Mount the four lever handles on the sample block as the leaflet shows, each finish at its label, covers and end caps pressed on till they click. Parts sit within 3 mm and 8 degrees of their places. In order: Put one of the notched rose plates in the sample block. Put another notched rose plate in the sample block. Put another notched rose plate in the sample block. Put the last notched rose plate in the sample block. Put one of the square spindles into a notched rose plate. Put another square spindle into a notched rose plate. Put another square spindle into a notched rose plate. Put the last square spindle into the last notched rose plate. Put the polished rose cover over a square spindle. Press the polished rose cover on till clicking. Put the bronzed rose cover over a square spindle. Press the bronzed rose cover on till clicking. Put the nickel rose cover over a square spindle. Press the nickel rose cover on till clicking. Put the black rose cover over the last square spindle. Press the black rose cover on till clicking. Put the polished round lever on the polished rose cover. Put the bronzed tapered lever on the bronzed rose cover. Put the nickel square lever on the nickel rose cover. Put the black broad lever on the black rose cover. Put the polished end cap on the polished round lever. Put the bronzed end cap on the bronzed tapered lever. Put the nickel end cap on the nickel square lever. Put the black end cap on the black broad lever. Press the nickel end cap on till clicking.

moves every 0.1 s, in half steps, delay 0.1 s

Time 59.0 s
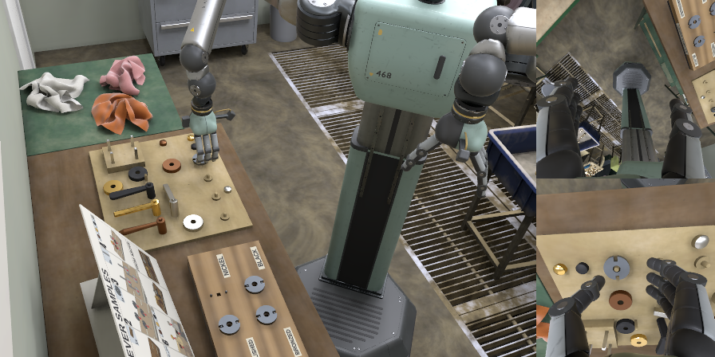C543 R467775572500600499536499407060t500460645i523538647m500538647r477538647e481652625 L599686458500600501405500530126t500576645i523426647m500426647r477426647e672610455

R497506515
R501504507
hold
hold
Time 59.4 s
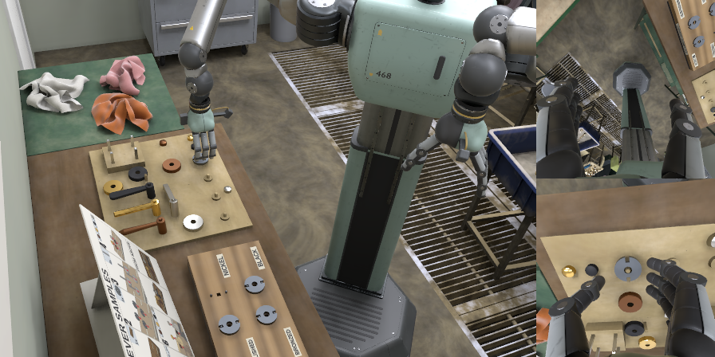C543 R466777576500600499535499406060t500460645i523538647m500538647r477538647e482651626 L599685457500600501405500530126t500576645i523426647m500426647r477426647e672610455

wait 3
R503498500
hold
hold
R503514497
R501530494
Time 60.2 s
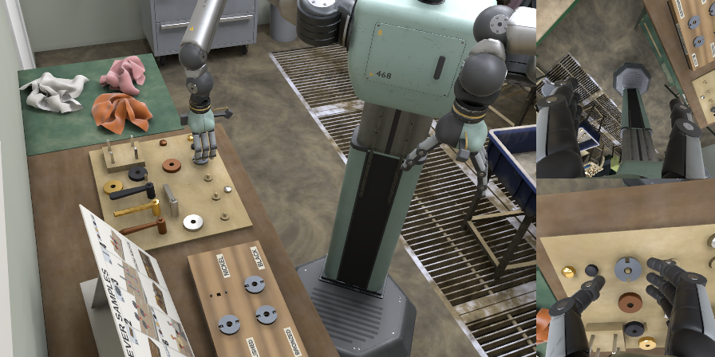C543 R466777576500600499535499406060t500460645i523538647m500538647r477538647e482651626 L599685457500600500405500530126t500576645i523426647m500426647r477426647e672610455

R499530496
R502524499
R503516500
R504510502
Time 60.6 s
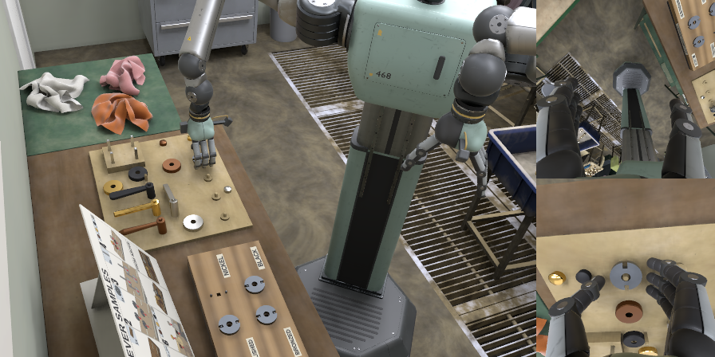C543 R465784575500600500535500406060t500460645i523538647m500538647r477538647e478654623 L599685457500600501405500530126t500576645i523426647m500426647r477426647e672610455

hold
hold
Rt500502500i500498500m500498500r500498500
Rt500505500i500495500m500495500r500495500
Rt500509500i500491500m500492500r500491500
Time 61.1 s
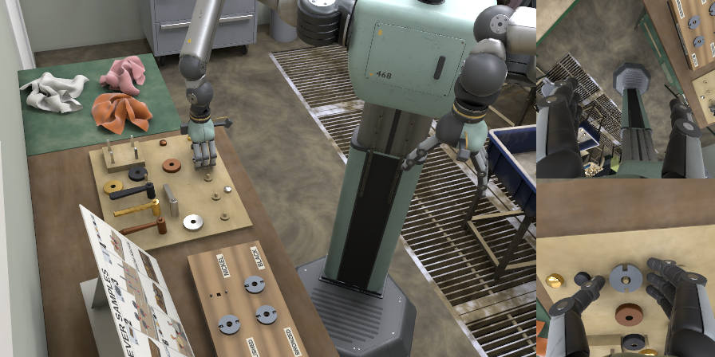C543 R466784575500600499535499406060t500460645i523538647m500538647r477538647e477655622 L599685457500600500405500530126t500576645i523426647m500426647r477426647e672610455

Rt500511500i500489500m500489500r500489500
Rt500512500i500488500m500488500r500489500
Rt500506500i500496500m500499500r500497500
Rt500505498i500501499m500497499r500501499
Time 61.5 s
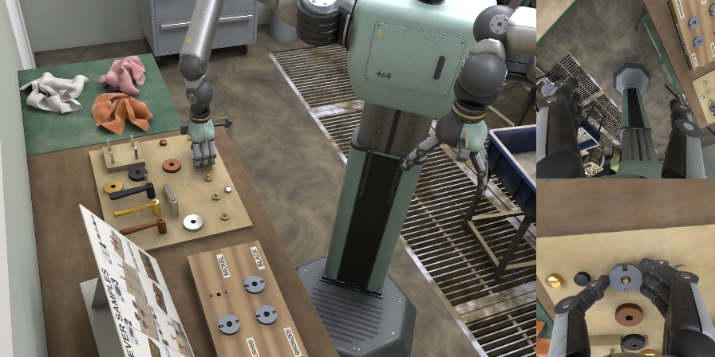C543 R466784575500600499535499406045t500468646i523527647m500531647r477527647e477654622 L599685457500600500405500530126t500576645i523426647m500426647r477426647e672610455

Rt500509497i500500499m500494498r500500499
Rt500511496i500497498m500490497r500497498
Ri500497499
Rt500511497i500496499m500487497r500495499
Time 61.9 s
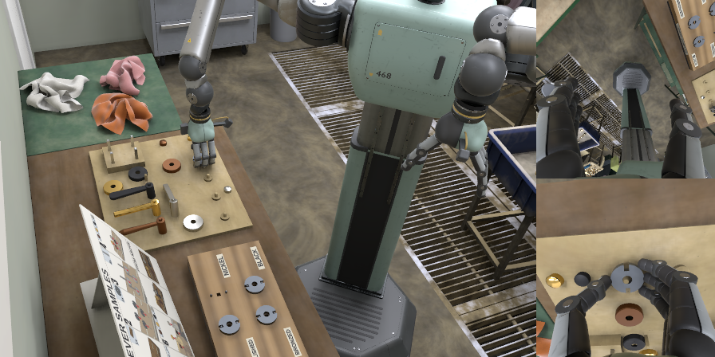C543 R466785575500600499535499406044t500471645i523525646m500533647r477526646e477655622 L599685457500600500405500530126t500576645i523426647m500426647r477426647e672610455

hold
Rt500511497i500496499m500486497r500497500
R503496500r500498500
R503486500i500497500m500486498
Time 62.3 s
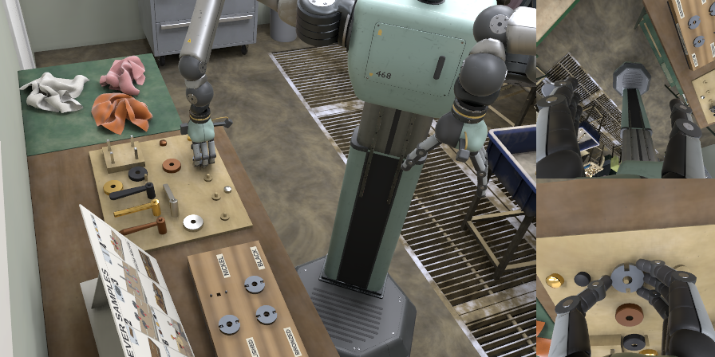C543 R466785575500600499535499406044t500471644i523523645m500533647r477523645e477655622 L599685457500600500405500530126t500576645i523426647m500426647r477426647e672610455

R503474495
R507470471e499498498
R512470439e478512479
R517474412e455518454
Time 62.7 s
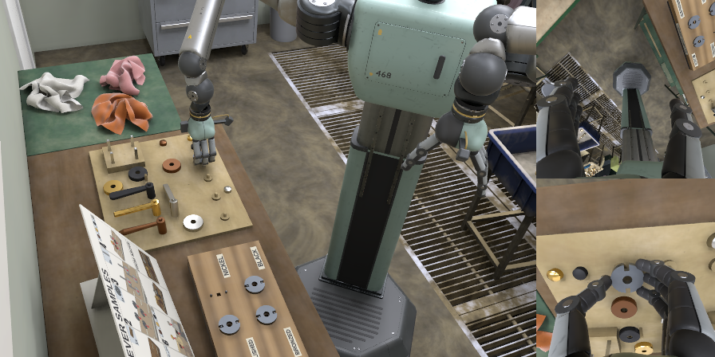C543 R466780571500600499535499406044t500471644i523523646m500533647r477523645e478654623 L599685458500600500405500530126t500576645i523426647m500426647r477426647e672610455

R519480395500502500500e443520433
R522486390e439524418
R522486390e442522405
R525486390e445518396
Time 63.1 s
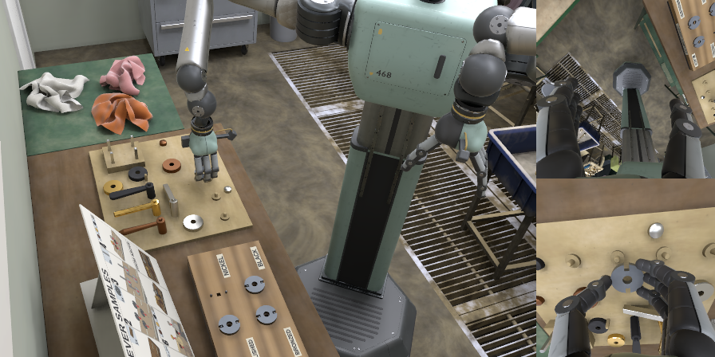C543 R470776548500600500534500406044t500471644i523523646m500533647r477523645e467658610 L599685457500600501405500530126t500576645i523426647m500426647r477426647e672609455

R522488390
R524490389500502500500
R524490389
R522490390
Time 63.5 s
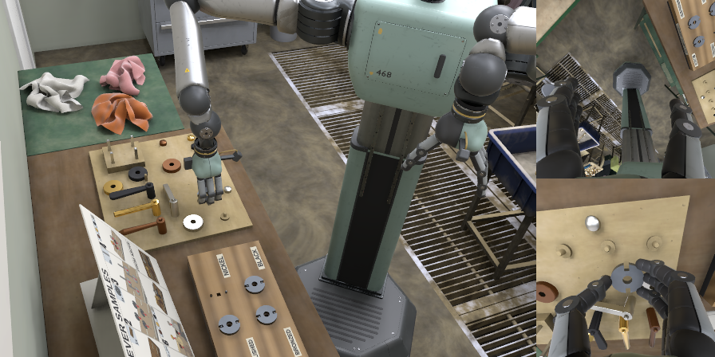C543 R474774524500600500534500406044t500471644i523523646m500533647r477523645e456661586 L599685457500600500405500530126t500576645i523426647m500426647r477426647e672609455

R523492392
R523492392497500500500
R523492392e504496384
R525494390498502501500e511496383
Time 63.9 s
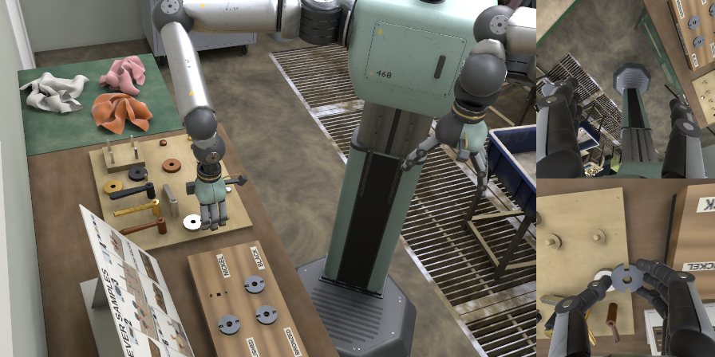C543 R478773500500600500533500406044t500471644i523523646m500533647r477523645e453662561 L599685457500600500405500530126t500576645i523426647m500426647r477426647e672609455

R522494390e521504386
R523496394e527504393
R524494389
R522498390
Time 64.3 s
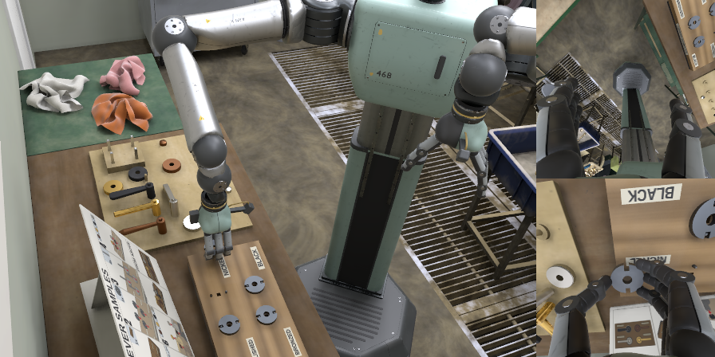C543 R482772475500600500533500405044t500471644i523523646m500533647r477523645e457662536 L599685457500600500405500530126t500576645i523426647m500426647r477426647e672609455

R521502396499502498500
R519502415
R514502438
R509502460
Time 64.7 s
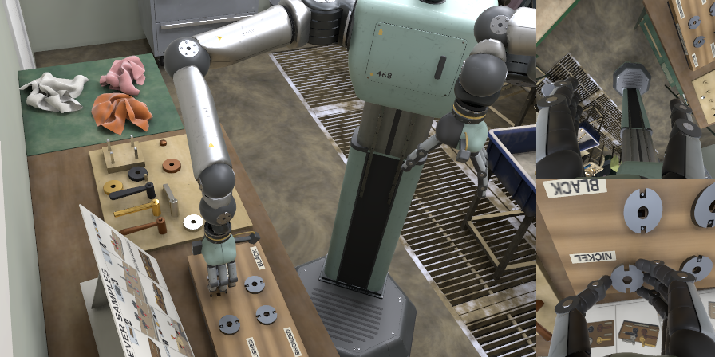C543 R486773454501600500532500405044t500471644i523523646m500533647r477523645e465665517 L599685457500600500405500530126t500576645i523426647m500426647r477426647e672609455

R507504474
R504504486
R502504496
hold
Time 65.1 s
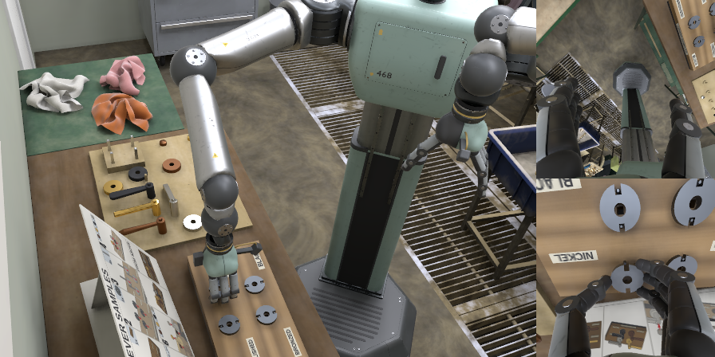C543 R487774449500600500532500405044t500471644i523523646m500533647r477523645e469666511 L600685457500600500405500530126t500576645i523426647m500426647r477426647e672609455

hold
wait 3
Rt500511498m500486497r500498499
R500496503
hold
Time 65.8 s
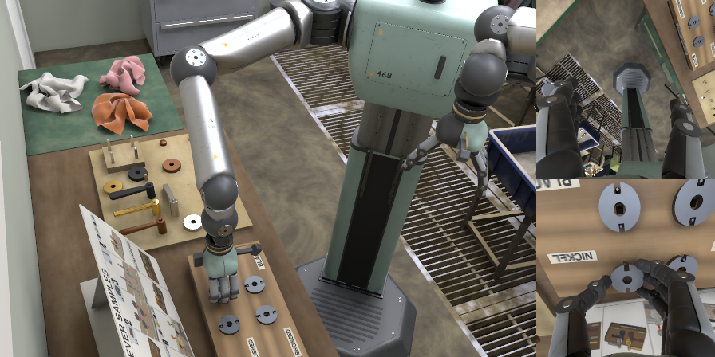C543 R486775449500600500532499405044t500471644i523523646m500533647r477523645e469666511 L599685457500600500405500530126t500576645i523426647m500426647r477426647e672609455

hold
hold
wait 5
R503502503501498502500
R502506506501496502500
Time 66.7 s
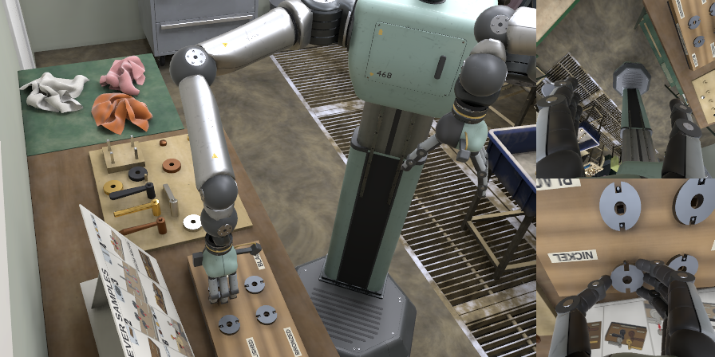C543 R486774449500600500532500405044t500471645i523523646m500533647r477522645e469666511 L599685457500600500405500530126t500576645i523426647m500426647r477426647e672609455

R502510506
R503510503
R501508502e507500492
R500504500
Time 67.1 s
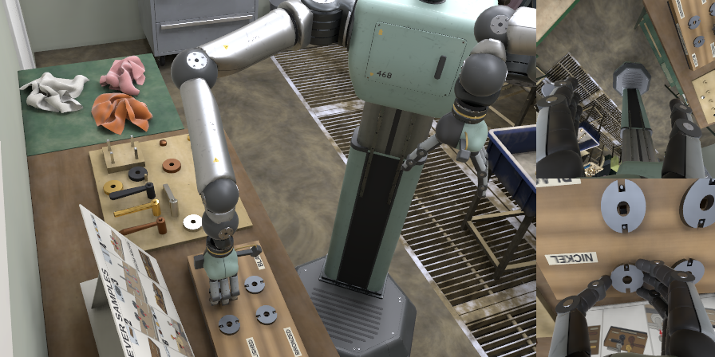C543 R487777449500600500533500406044t500471645i523523646m500533647r477522645e470667510 L599685457500600500405500530126t500576645i523426647m500426647r477426647e672609455

R503502500
R503500503
Ri500497499m500488498
Rm500486497
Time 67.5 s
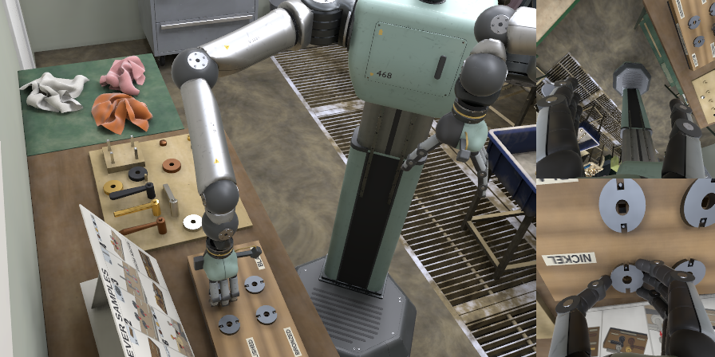C543 R486778449500600500533500406044t500471645i523523646m500532647r477522645e470667510 L600685457500600500405500530126t500576645i523426647m500426647r477426647e672609455

Rt500508498i500498499m500490498r500499500
Rt500503500i500499500m500496500
Rt500499500i500501500m500501500r500501500
hold
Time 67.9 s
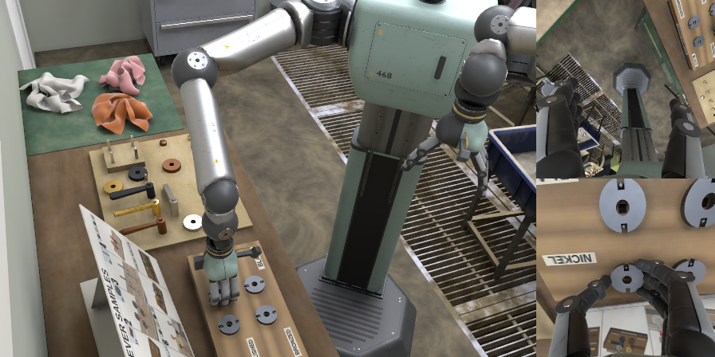C543 R486778449500600500533500406045t500470645i523523646m500533647r477523645e470667510 L600685457500600500405500530126t500576645i523426647m500426647r477426647e672609455

Ri500502500m500501500r500501500
Rt500499500m500501500r500502500
Rt500497500i500503500m500504500r500504500
Rt500494499i500509500m500508500r500509500
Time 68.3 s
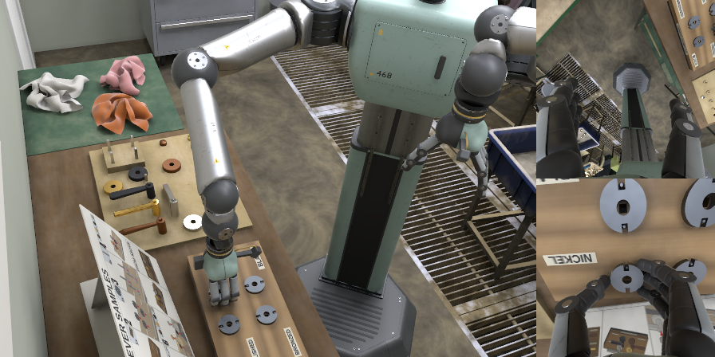C543 R486778449500600500533500406047t500468645i523524646m500534647r477524645e470667510 L599685457500600500405500530126t500576645i523426647m500426647r477426647e672609455

Rt500493500i500509501m500508500r500509501
Rt500496500i500507501m500507500
Rt500499500m500505500r500504501
R501498502i500503500
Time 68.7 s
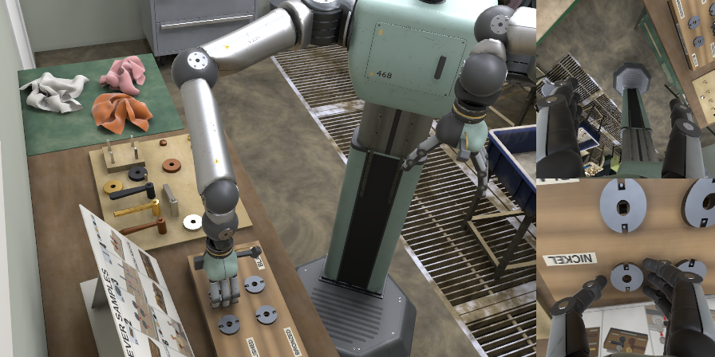C543 R486778449500600500533500406060t500463645i523532646m500541646r477533646e470667510 L600685457500600500405500530126t500576645i523426647m500426647r477426647e672609455

R501496502i500504500m500501500
Rm500498500
R501496502i500501500m500496500
R501496502m500495500
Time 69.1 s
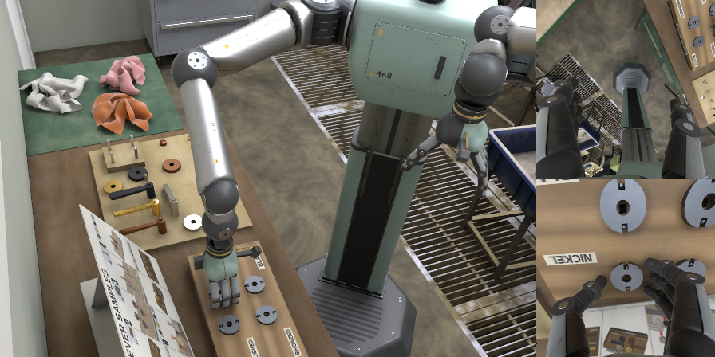C543 R486777449500600500533500406061t500463645i523535646m500542646r477534646e470667510 L599685457500600501405500530126t500576645i523426647m500426647r477426647e672609455

Rm500496500
Rm500496500
hold
R501496502
R501486502
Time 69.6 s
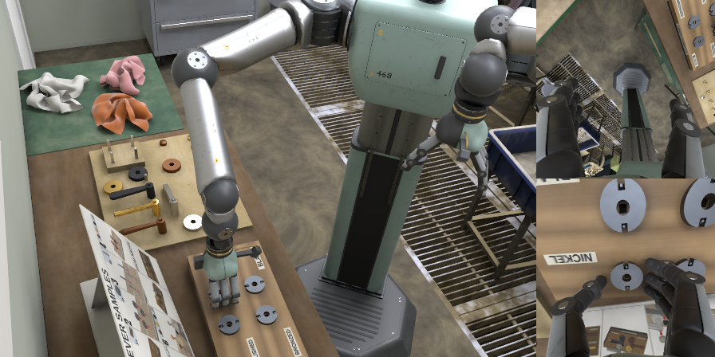C543 R486777449500600500533500406055t500463645i523535646m500536646r477534646e470667510 L599685457500600500405500530126t500576645i523426647m500426647r477426647e672609455

R501474502
R503470503
R503474503
R503482500
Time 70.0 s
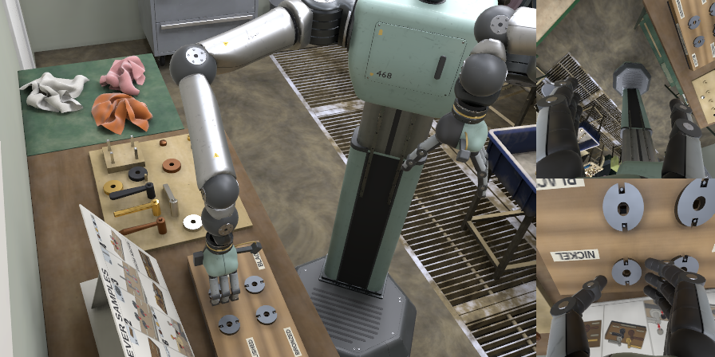C543 R486773449500600500533500406055t500463645i523535646m500536646r477534646e469665511 L599685457500600501405500530126t500576645i523426647m500426647r477426647e672609455

R503488500
hold
hold
hold
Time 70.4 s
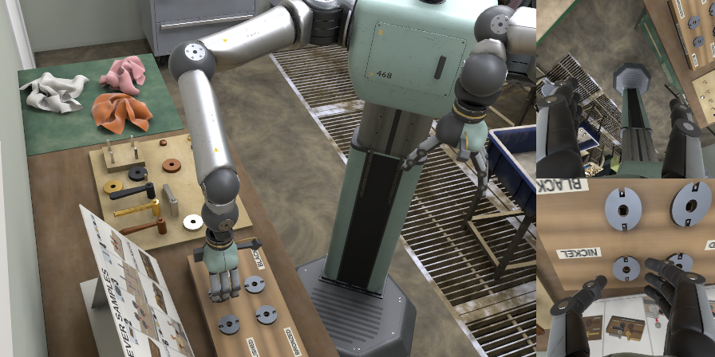C543 R486771449500600500533500406055t500463645i523535646m500536646r477534646e469664511 L599685457500600501405500530126t500576645i523426647m500426647r477426647e672609455

Rt500498501i500503501m500501501r500504501
Rt500489503i500517502m500511502r500518502
Rt500478504i500538499m500525503r500539499
Rt500470501i500553488m500532500r500554488
Rt500473498i500547482m500527497r500548482
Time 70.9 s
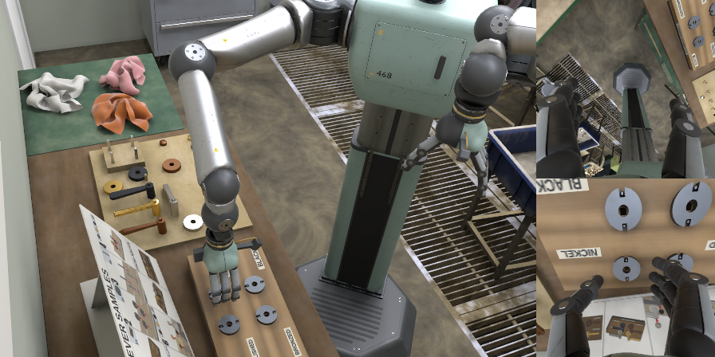C543 R486771449500600500533500406076t500454648i523553649m500547649r477553649e469664511 L599685457500600500405500530126t500576645i523426647m500426647r477426647e672609455

Rt500482497i500525488r500524488
Rt500489497i500512492r500512492
Rt500493498i500506495r500507494
Rt500496499i500505496m500501500
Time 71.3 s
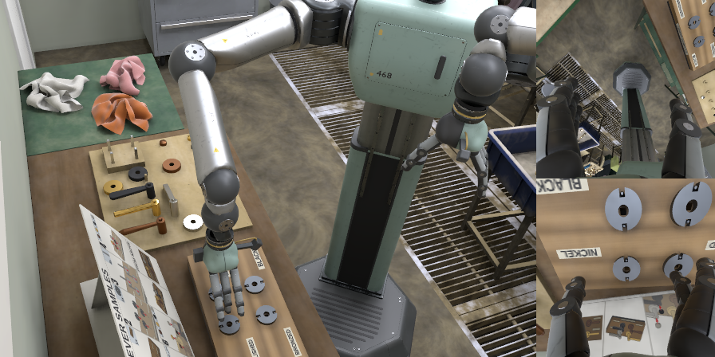C543 R486771449500600500533500406126t500428646i523597633m500573647r477597634e469664511 L599685457500600500405500530126t500576645i523426647m500426647r477426647e672609455

R498494507t500502499m500496500r500502498
R493488516t500507499m500492500
R482484535t500510499m500490500
R470484555499500498500t500510500m500490500
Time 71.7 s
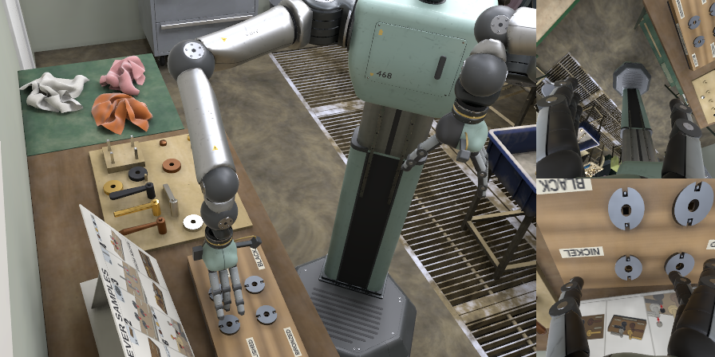C543 R486770451500600500533500406123t500429646i523602629m500569647r477600632e468663513 L600685457500600501405500530126t500576645i523426647m500426647r477426647e672609455

R458484575t500509500m500490500
R451484588497500500500t500508500m500489500e458482585
R447486594t500507500m500489500
R446488595t500506500m500489500
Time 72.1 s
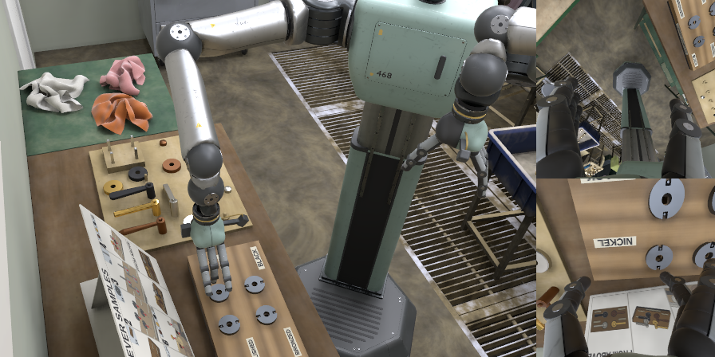C543 R477767466500600499533499406099t500440645i523602629m500556647r477600631e459660529 L599685457500600501405500530126t500576645i523426647m500426647r477426647e672609455

R447490597500500500500t500506500m500489500
R447490597499498498500t500507499m500489500
R447492597t500508499m500488500
R447492597498500501500t500509500m500488500
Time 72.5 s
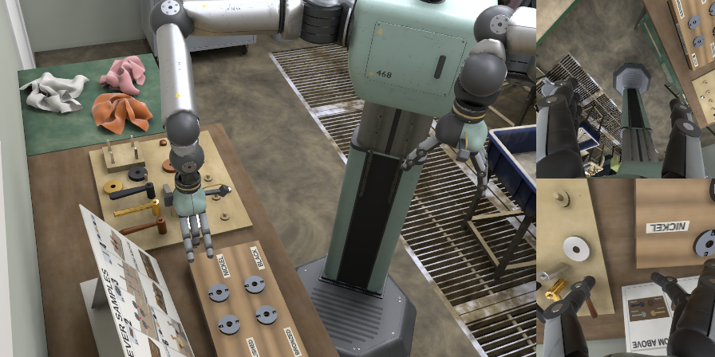C543 R465765486501600497534497406079t500446645i523602629m500543647r477600631e453659553 L599685457500600501405500530126t500576645i523426647m500426647r477426647e672609455

R445492598t500509500m500488500
R447492597500500500500t500509500m500488500
R448492595499500498500t500509500m500488500
R447494597t500509500m500493500
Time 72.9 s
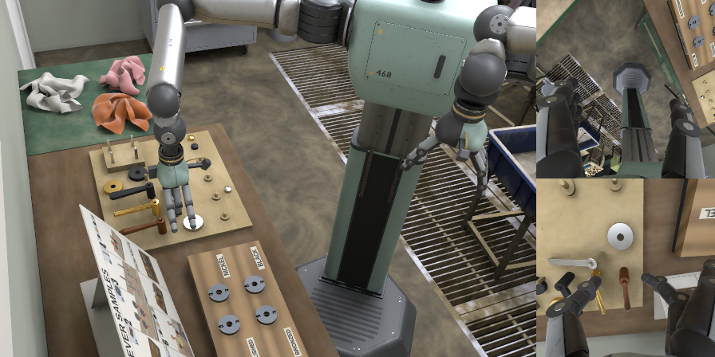C543 R453764507501600496534496406055t500456645i523602629m500529647r477600631e454659576 L599685457500600501405500530126t500576645i523426647m500426647r477426647e672609455

R447496597t500510500m500495500
R447496597500500500500t500511500m500496500e529510574
R447496597t500512500
R448496595497500500500t500512500
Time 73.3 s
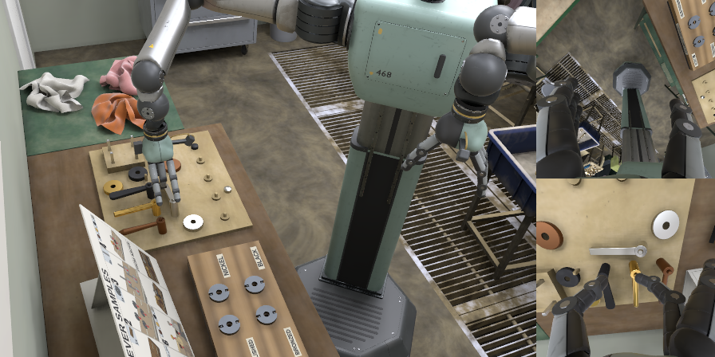C543 R442763528502600495534495406036t500466645i523602629m500521647r477601631e460660596 L599685457500600501405500530126t500576645i523426647m500426647r477426647e672609455

R450496597t500502499m500496499r500502498
R448498598t500505498i500497502m500490497r500500499
R447500597t500503500i500500499m500501500r500502498
R448502595500500500500t500504501i500501499m500503501e521502529
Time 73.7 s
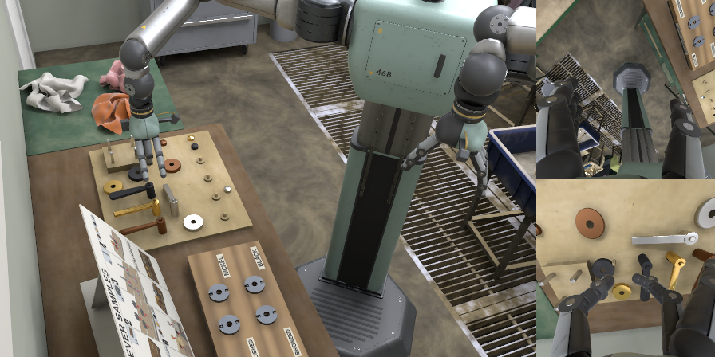C543 R430763549503600493534493406023t500475645i523601630m500515646r477600632e467661609 L599685457500600500405500530126t500576645i523426647m500426647r477426647e672609455

R454506586t500503501
R464510567t500502499i500501500m500497499r500503497
R478514543498500501500t500502500m500501500r500504496
R492518519r500503497
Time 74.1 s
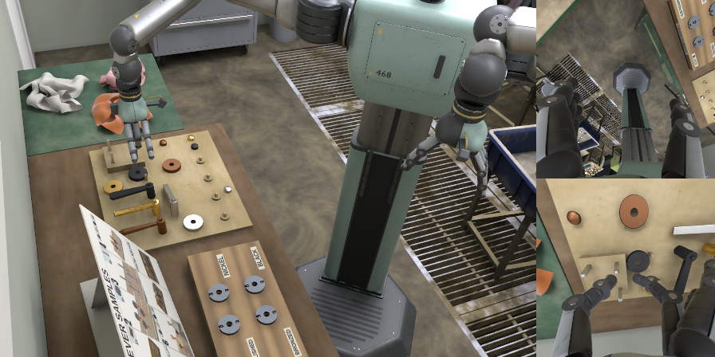C543 R420765567503600493534492406021t500479645i523603629m500517646r477599632e470661613 L599685457500600500405500530126t500576645i523426647m500426647r477426647e672609455

R499516506r500503498
R502508499
R504504499r500504497
hold
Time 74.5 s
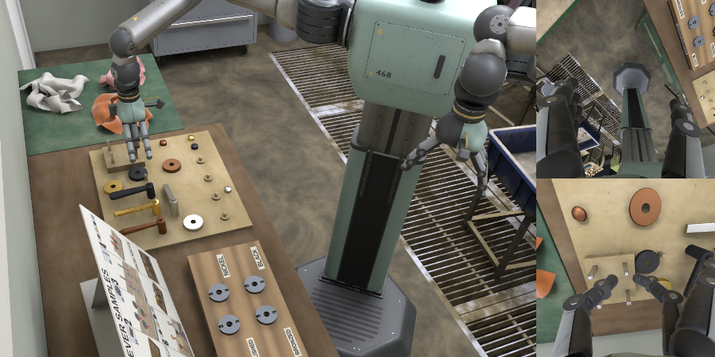C543 R418768569503600492534492406021t500480645i523602629m500518646r477600631e469661613 L599685457500600501405500530126t500576645i523426647m500426647r477426647e672609455

hold
hold
hold
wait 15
R502514499503500500500
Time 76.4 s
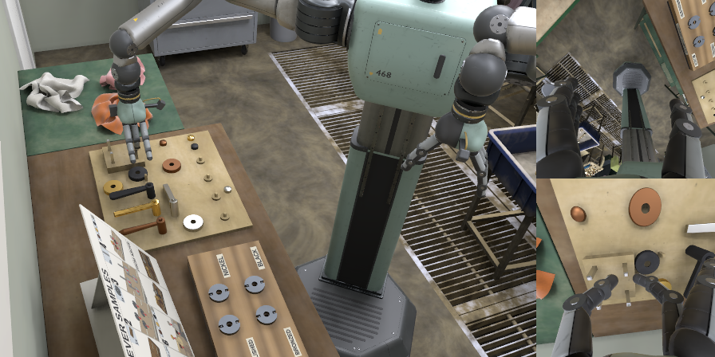C543 R418769569503600492534492406021t500480645i523602629m500518646r477601630e469661613 L599685457500600500405500530126t500576645i523426647m500426647r477426647e672609455

R500528497
R499532498502498499500
R501526502
R503516503
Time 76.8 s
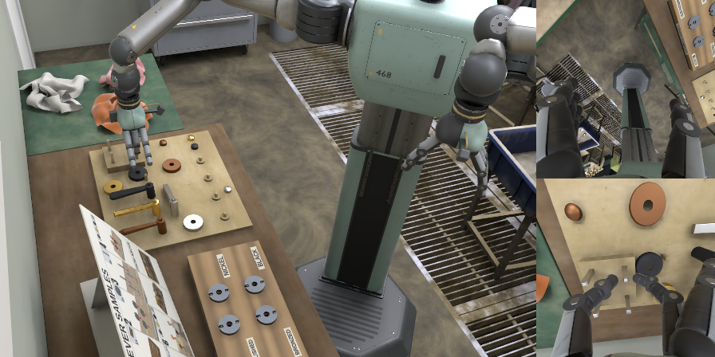C543 R418774569503600494535493407021t500480645i523602629m500518646r477601630e467662609 L599685457500600500405500530126t500576645i523426647m500426647r477426647e672609455

R503508503
hold
R503498500
Rt500502500m500499500
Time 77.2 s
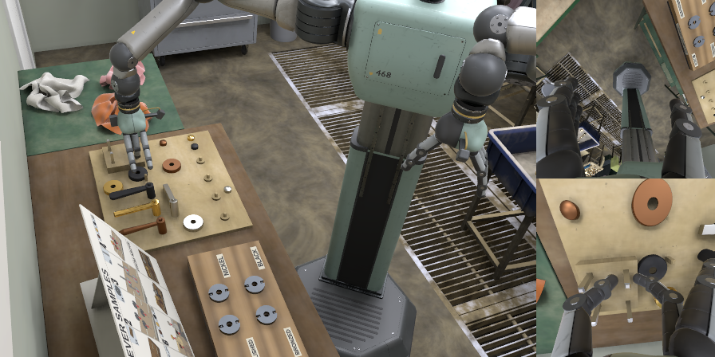C543 R418777569503600494535493407021t500480645i523602629m500518646r477601630e466662608 L599685457500600500405500530126t500576645i523426647m500426647r477426647e672609455

Rt500505500m500495500
Rt500505500
Rt500505500m500495500
Rt500505500m500495500
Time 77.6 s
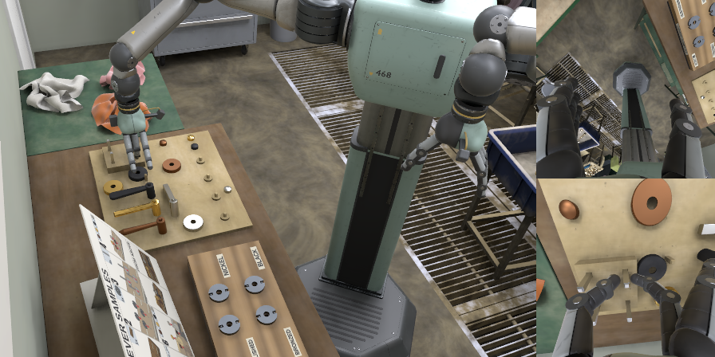C543 R418777569503600494535493407013t500484645i523602629m500514646r477601630e466662608 L599685457500600501405500530126t500576645i523426647m500426647r477426647e672609455

Rt500505500m500495500
Rt500505500m500495500
Rt500501500m500499500
Rt500505498i500499501m500492497r500500499
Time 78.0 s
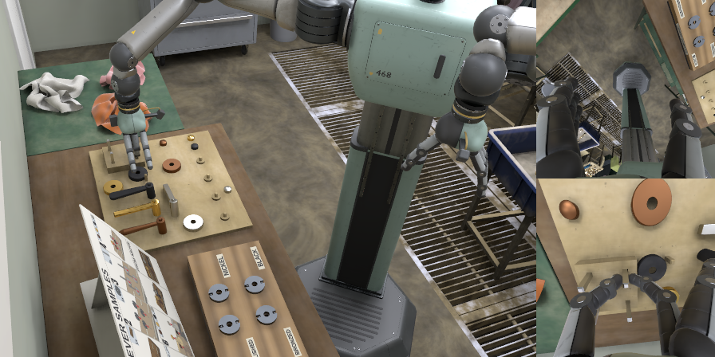C543 R418777569503600494535493407005t500488645i523602629m500511647r477601630e466662608 L599685457500600500405500530126t500576645i523426647m500426647r477426647e672609455

Rt500509495i500496503m500485492r500497502
Rt500512494i500493506m500480490r500494505
Ri500494505r500494504
Rt500512495i500494505r500496503
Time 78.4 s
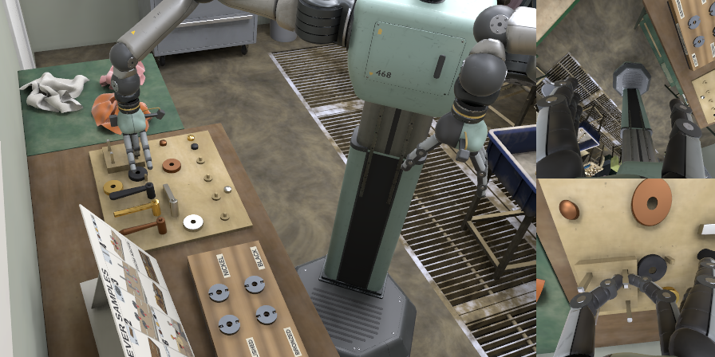C543 R418777569503600494535493407003t500489645i523598633m500509646r477594636e466662608 L599685457500600500405500530126t500576645i523426647m500426647r477426647e672609455

Ri500494505r500497502
Ri500494504
hold
R503486500i500496502r500501499
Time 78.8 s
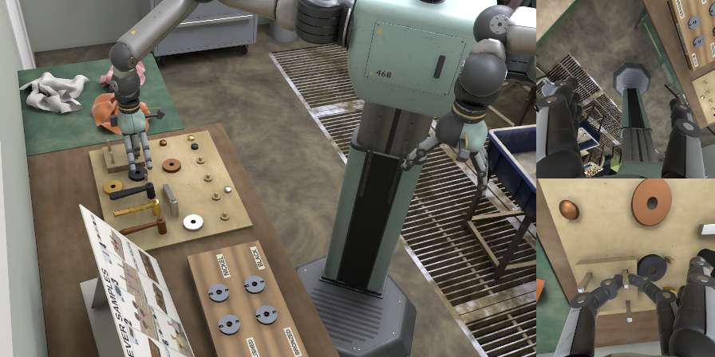C543 R418777569503600494535493407002t500489645i523590639m500509646r477587641e466662608 L599685457500600500405500530126t500576645i523426647m500426647r477426647e672609455

R503472500i500495503e509500511
R504448502i500495503e513500520
R508432494i500495503
R526440462
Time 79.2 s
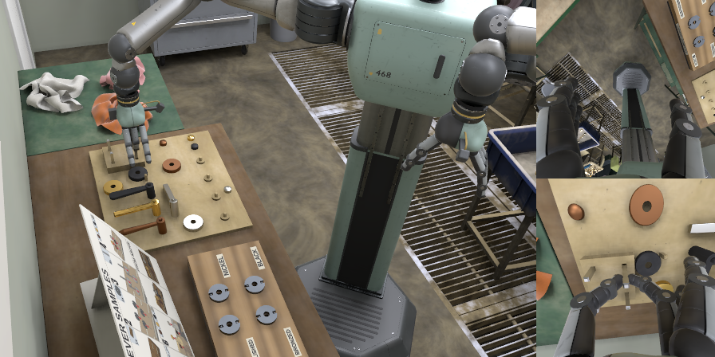C543 R418769569503600493535493407002t500489645i523585642m500509646r477585643e468662611 L599685457500600500405500530126t500576645i523426647m500426647r477426647e672609455

R544456427
R551470407500502500500
R553480403
R554488405
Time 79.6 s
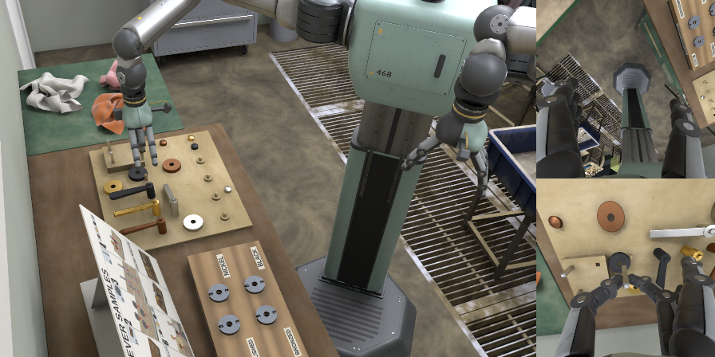C543 R427760553503600494534493406002t500489645i523583643m500509646r477584643e468660611 L599685457500600501405500530126t500576645i523426647m500426647r477426647e672609455

R554490405e472504453
R554490408e473508447
R557490405
R554492405497500500500
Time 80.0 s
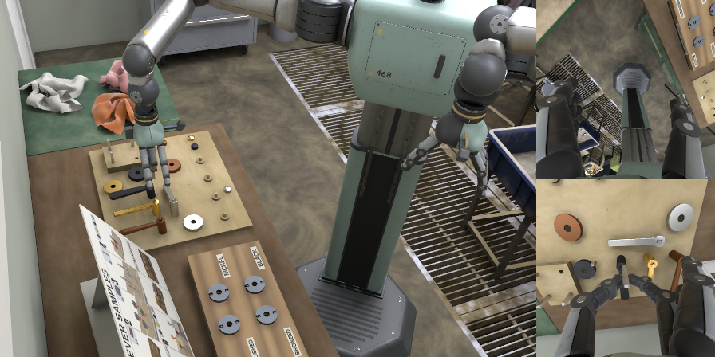C543 R438758532503600494534493406002t500489645i523583643m500509646r477584643e462661601 L599685457500600500405500530126t500576645i523426647m500426647r477426647e672609455

R556496404
R556496404
R556496407
R554496405
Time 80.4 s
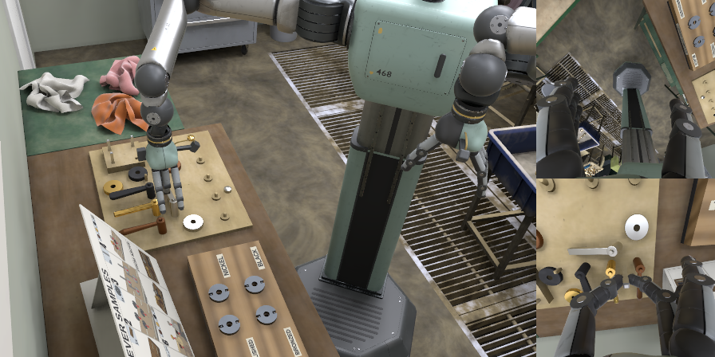C543 R449758511503600494534493406002t500489645i523583643m500509646r477584643e456659585 L599685457500600500405500530126t500576645i523426647m500426647r477426647e672609455

R554496405497502500500
R556498407
R557498405
R556498407
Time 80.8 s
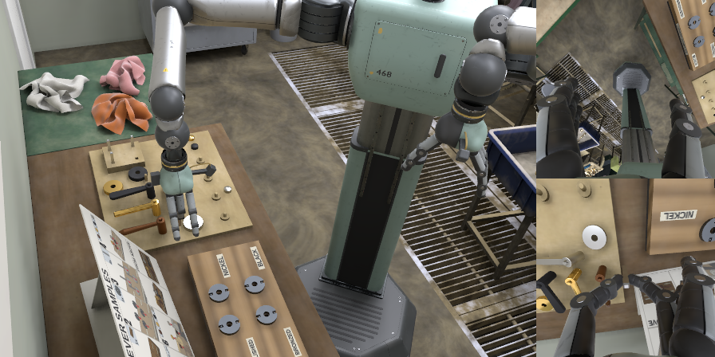C543 R460758490503600493533492406002t500489645i523583643m500509646r477584643e453658564 L599685457500600500405500530126t500576645i523426647m500426647r477426647e672609455

R556500404
R554500408
R554500408
R555502409e533498397
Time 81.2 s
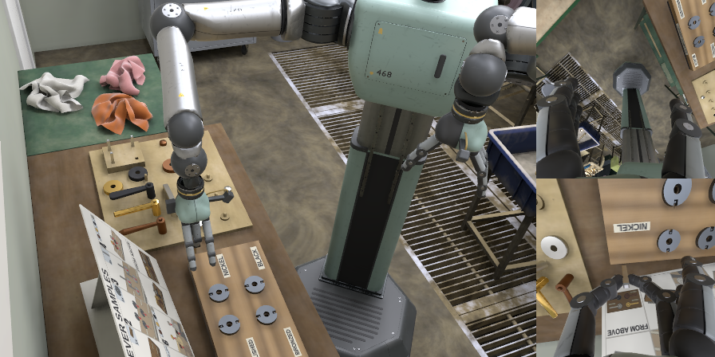C543 R472758468503600493533493406002t500489645i523583643m500509646r477584643e455658542 L599685457500600500405500530126t500576645i523426647m500426647r477426647e672609455

R556502407498502501500
R556502404
R556504407
R556506407499500498500
